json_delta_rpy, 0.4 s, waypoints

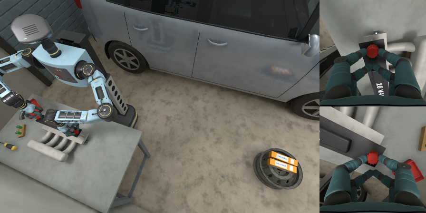R 376 -172 978, 0 1 -100, 43 -90 0, 20, tips 19 -18 130, 19 19 131, -19 6 126, -19 -5 126. L 393 148 976, 1 0 -100, 98 -20 1, 20, tips 19 18 131, 19 -19 131, -19 -5 126, -19 6 126. Base. Camera 511 877 1950, -42 -21 -88, -34 94 -6

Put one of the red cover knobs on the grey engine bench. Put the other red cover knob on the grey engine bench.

{"right": {"position": {"x": 16.1, "y": -10.8, "z": 0.3}, "rotation": {"roll": -0.6, "pitch": -0.2, "yaw": 63.5}, "grip": 0.05, "thumb": {"thumb_x": 0.0, "thumb_y": 15.4, "thumb_z": -5.9}, "index": {"index_x": 0.0, "index_y": -25.6, "index_z": -11.3}, "middle": {"middle_x": 0.0, "middle_y": -10.5, "middle_z": -5.7}, "ring": {"ring_x": 0.0, "ring_y": 10.6, "ring_z": -5.4}}, "left": {"position": {"x": 18.2, "y": 6.0, "z": 0.3}, "rotation": {"roll": -0.3, "pitch": 0.3, "yaw": 63.4}, "grip": 0.05, "thumb": {"thumb_x": -0.5, "thumb_y": -16.4, "thumb_z": -6.7}, "index": {"index_x": -2.0, "index_y": 25.0, "index_z": -12.0}, "middle": {"middle_x": 0.0, "middle_y": 10.5, "middle_z": -5.9}, "ring": {"ring_x": 0.0, "ring_y": -9.0, "ring_z": -4.3}}}
